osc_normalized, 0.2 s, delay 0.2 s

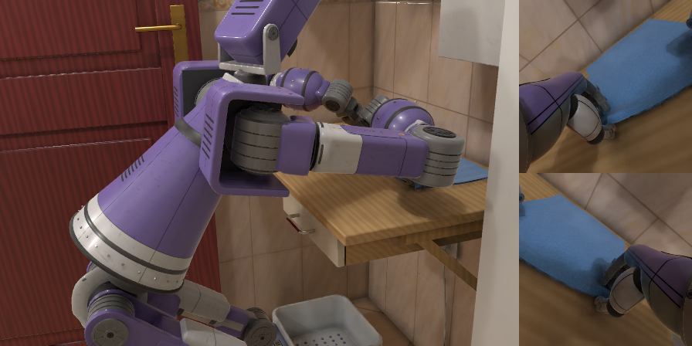R 567 73 795, 8 0 -100, 100 2 8, 24, tips 16 31 122, 21 69 124, 4 72 124, -12 71 122. L 562 270 795, 6 0 -100, -100 -2 -6, 24, tips 16 -31 122, 21 -69 124, 4 -72 124, -12 -71 122. Base. Camera -138 -1025 1268, 25 91 -33, 96 -28 -5

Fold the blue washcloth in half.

[0.012, -0.002, -0.007, 0.000, 0.000, 0.000, 1.00, 0.004, 0.013, 0.001, 0.000, -0.015, 0.000, 0.000, -0.014, 0.003, 0.000, -0.019, 0.000, 0.008, -0.002, -0.002, 0.000, 0.000, 0.000, 1.00, -0.005, -0.014, -0.002, -0.006, 0.015, 0.000, 0.000, 0.016, 0.003, 0.000, 0.026, 0.000, 0.000, 0.000, 0.000]
